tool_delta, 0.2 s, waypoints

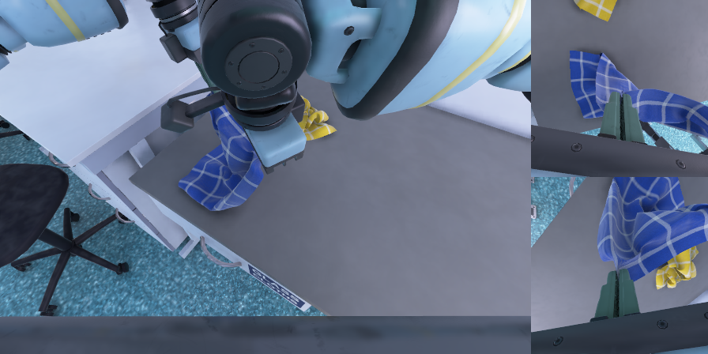R 2 268 235, 5 95 29, -44 -24 87, 2. L -95 272 405, 28 96 -5, 59 -22 -78, 2. Base. Head 0 54. Camera 1264, 0 81 58, 100 0 0

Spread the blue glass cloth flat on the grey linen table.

R482502482496500484498 L496506478498504493498 B500500500
